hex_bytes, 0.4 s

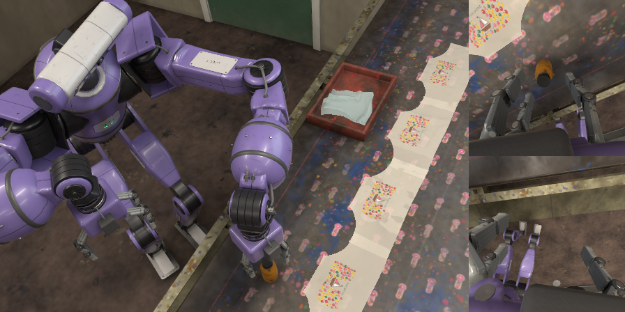R -410 865 471, 0 100 0, -79 0 -62, 128. L -96 984 444, 0 100 1, -79 0 -62, 70. Camera 1086, -13 78 61, 99 17 0

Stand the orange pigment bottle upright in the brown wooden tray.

8007FF8008008008000017FC7FCA1B800800800746
